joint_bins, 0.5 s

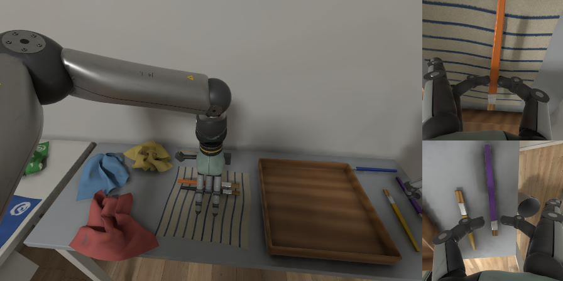R joints 123 59 -144 73 -71 23 -166, 526 -568 37, -1 1 -100, -7 -100 -1, 25, tips 0 -23 129, 23 96 135, 0 20 131, -23 103 129. L joints 110 13 -115 94 -69 20 -11, 521 41 39, -4 1 -100, 100 -3 -4, 11, tips 0 17 129, 23 -91 139, 0 -11 130, -23 -92 138. Torso joints 616. Base. Camera 139 5 551, 75 7 -65, 9 -100 0

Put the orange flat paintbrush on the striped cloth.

128 128 128 128 128 128 128 50 128 128 128 128 128 128 128 128 128 128 128 128 119 127 126 134 134 117 137 0 128 128 128 128 128 128 128 128 128 128 128 128 128 128 128 128
